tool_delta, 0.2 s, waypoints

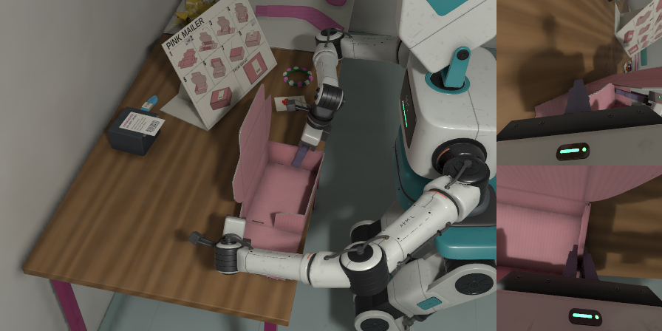R 142 1222 1259, -26 96 8, 28 0 96, 9. L -37 1222 999, 2 62 79, 17 -78 60, 0. Base. Camera 1247, 0 70 71, 100 0 0

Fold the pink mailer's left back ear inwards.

R496499510501498498497 L469502494500500500501 B500500500
